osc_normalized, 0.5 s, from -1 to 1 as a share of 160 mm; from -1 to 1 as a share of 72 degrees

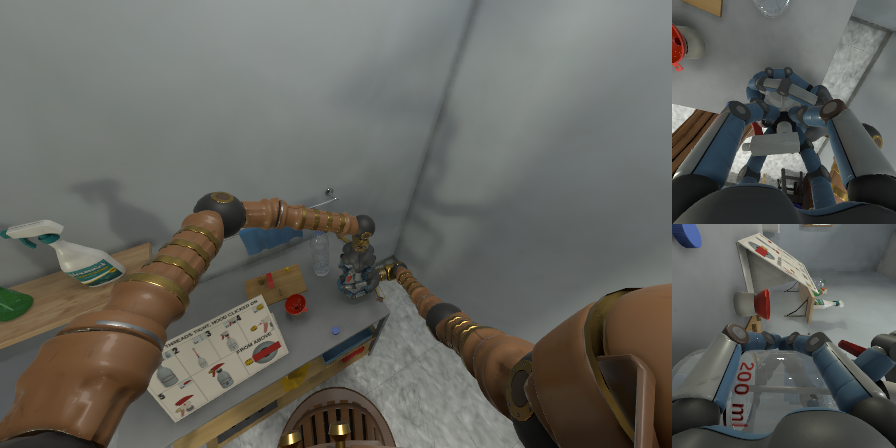R 582 -97 132, -13 99 1, 70 8 71, 4, tips 0 -18 174, 5 -4 173, -5 5 173, -19 1 171. L 590 -163 211, 0 2 -100, 98 -18 0, 25, tips 0 22 177, 22 0 177, 0 -23 177, -23 0 178. Base. Camera 118 -14 1038, 67 -9 -74, -14 -99 0

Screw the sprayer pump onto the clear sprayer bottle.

[0.000, 0.000, 0.000, 0.000, 0.000, 0.000, 1.00, 0.000, 0.000, 0.000, 0.000, 0.000, 0.000, 0.000, 0.000, 0.000, 0.000, 0.000, 0.000, 0.000, 0.000, 0.000, 0.000, 0.000, 0.000, 0.89, 0.000, 0.000, 0.000, 0.000, 0.000, 0.000, 0.000, 0.000, 0.000, 0.000, 0.000, 0.000, 0.000, 0.000, 0.000]
